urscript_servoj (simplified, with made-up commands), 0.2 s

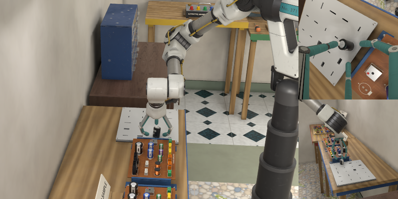R joints 9 54 -42 118 46 -113 2, 290 -406 47, -34 -34 -87, 62 61 -48, 61, tips 0 -35 203, 33 19 199, -33 19 200. Torso joints 523. Base. Camera 1445 790 1033, -61 -65 -45, -74 67 2
servoj([0.1588, 0.9441, -0.7363, 2.0523, 0.7954, -1.9709, 0.0416])
rq_move(165)
set_thumb([0.000, -0.035, 0.203])
set_index([0.033, 0.019, 0.199])
set_middle([-0.033, 0.019, 0.200])
set_torso([0.523])
set_base([0.000, 0.000, 0.0000])

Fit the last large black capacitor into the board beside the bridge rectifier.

servoj([0.1470, 1.0272, -0.7373, 2.1217, 0.8413, -1.8989, 0.0653])
rq_move(156)
set_thumb([0.000, -0.045, 0.201])
set_middle([-0.033, 0.020, 0.199])
set_base([0.000, -0.001, -0.0005])
